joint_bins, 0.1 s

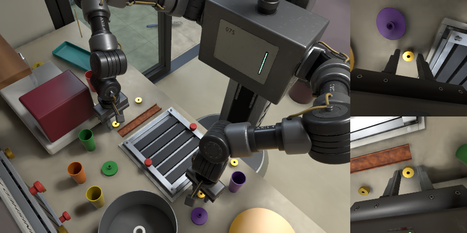R joints 116 26 -127 103 -61 18 -100, 533 -234 21, -1 0 -100, 99 -12 -1, 38. L joints 116 15 -127 99 -56 20 -15, 540 157 20, 0 0 -100, -12 -99 0, 38. Torso joints 628. Base. Camera 855 281 886, -46 -35 -82, -64 77 3

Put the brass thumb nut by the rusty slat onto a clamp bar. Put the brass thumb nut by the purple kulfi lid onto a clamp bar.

127 128 128 127 128 128 128 89 124 130 133 127 123 126 126 89 129 128 128 128
